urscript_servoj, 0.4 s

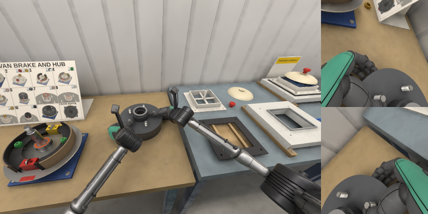R joints 41 32 -45 98 18 -53 126, 628 -67 53, 45 76 -46, 66 -64 -39, 59, tips 12 12 124, 21 83 125, 5 87 125, -12 87 121, -28 79 109. L joints 25 10 -39 106 -29 -87 153, 569 88 53, 85 -28 -45, -10 -92 38, 58, tips 12 -10 124, 21 -81 125, 4 -85 125, -13 -84 121, -27 -77 109. Torso joints 229. Base. Head -8 32. Camera 150 -13 490, 76 -12 -64, -14 -99 2
servoj([0.7080, 0.5532, -0.7837, 1.7108, 0.3229, -0.9242, 2.1923]) # right
rq_move(100) # right
set_thumb([0.012, 0.012, 0.124]) # right
set_index([0.021, 0.083, 0.125]) # right
set_middle([0.005, 0.087, 0.125]) # right
set_ring([-0.012, 0.087, 0.121]) # right
set_little([-0.028, 0.079, 0.109]) # right
servoj([0.4320, 0.1831, -0.6891, 1.8551, -0.5021, -1.5188, 2.6617]) # left
rq_move(100) # left
set_thumb([0.012, -0.010, 0.124]) # left
set_index([0.021, -0.081, 0.125]) # left
set_middle([0.004, -0.085, 0.125]) # left
set_ring([-0.013, -0.084, 0.121]) # left
set_little([-0.027, -0.077, 0.109]) # left
set_torso([0.229])
set_base([0.000, 0.000, 0.0000])
set_head([-0.1455, 0.5544])

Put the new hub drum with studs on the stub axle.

servoj([0.6823, 0.5616, -0.7614, 1.7390, 0.4647, -0.8814, 2.2033]) # right
rq_move(140) # right
set_thumb([0.021, 0.056, 0.111]) # right
set_index([0.020, 0.055, 0.120]) # right
set_middle([0.004, 0.068, 0.122]) # right
set_ring([-0.012, 0.078, 0.121]) # right
set_little([-0.028, 0.077, 0.109]) # right
servoj([0.4078, 0.1418, -0.6773, 1.8605, -0.4819, -1.4347, 2.7393]) # left
rq_move(140) # left
set_thumb([0.018, -0.057, 0.111]) # left
set_index([0.021, -0.054, 0.120]) # left
set_middle([0.005, -0.069, 0.122]) # left
set_ring([-0.012, -0.080, 0.121]) # left
set_little([-0.027, -0.076, 0.109]) # left
set_base([0.000, 0.000, 0.0008])
